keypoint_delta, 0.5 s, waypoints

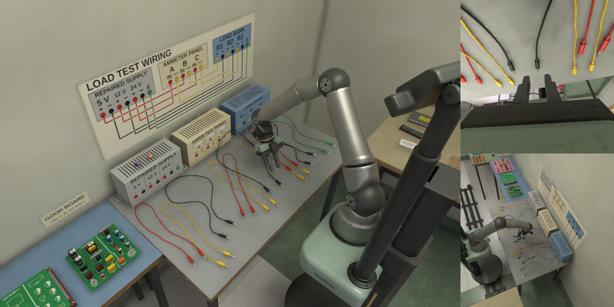R 182 990 1001, 29 87 -40, 81 0 58, 26. Base. Camera 1868, -1 67 74, 100 1 0

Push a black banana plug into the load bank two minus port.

R516565480500500499500500499 B500500500
